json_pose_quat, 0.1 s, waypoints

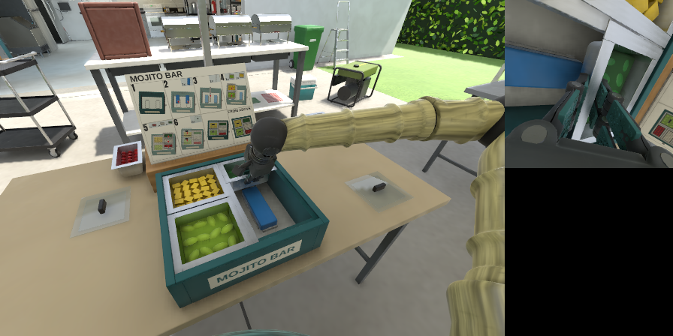R 640 -78 92, 45 13 -89, 86 23 46, 13. Base. Head -8 39. Camera 135 -12 538, 77 -11 -63, -14 -99 0
{"arm": {"position": [0.640, -0.078, 0.092], "rotation": [0.142, 0.592, 0.770, 0.191], "gripper": 0.013}, "base": [0.000, 0.000, 0.000], "head": [-0.139, 0.681]}

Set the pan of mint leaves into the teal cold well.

{"arm": {"position": [0.640, -0.079, 0.090], "rotation": [0.142, 0.592, 0.770, 0.192], "gripper": 0.030}, "base": [0.000, 0.000, -0.001], "head": [-0.123, 0.685]}
